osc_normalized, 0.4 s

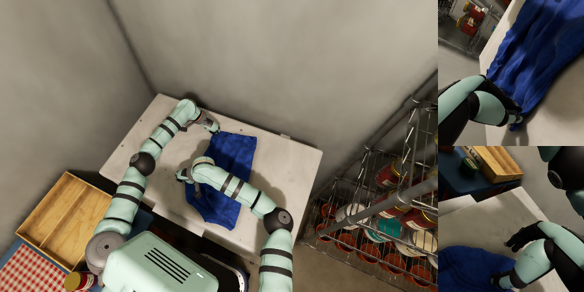R 417 198 87, 0 -1 -100, -7 100 -1, 48, tips 13 9 105, 18 69 106, 4 69 105. L 687 208 51, 17 1 -99, -7 100 0, 0, tips 12 -32 106, 17 -41 105, 6 -40 107. Base. Camera 217 -120 966, 40 27 -88, 42 -90 -8

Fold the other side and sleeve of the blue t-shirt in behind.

[-0.025, 0.002, -0.156, -0.002, 0.002, 0.095, -0.19, 0.000, 0.000, 0.000, 0.000, 0.000, 0.000, 0.000, 0.000, 0.000, 0.000, 0.000, 0.000, 0.000, 0.000, 0.000, 1.00, 0.000, 0.000, 0.000, 0.000, 0.000, 0.000, 0.000, 0.000, 0.000, 0.000, 0.000, 0.000]
